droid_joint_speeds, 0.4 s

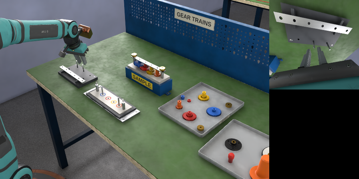R joints 0 -4 114 0 51 0, 672 2 77, 32 0 -95, 0 100 0, 22. Camera -459 -861 834, 74 37 -56, 42 -91 -5

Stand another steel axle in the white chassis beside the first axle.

[0.00, 0.02, 0.05, 0.00, -0.06, 0.00, 0.80]
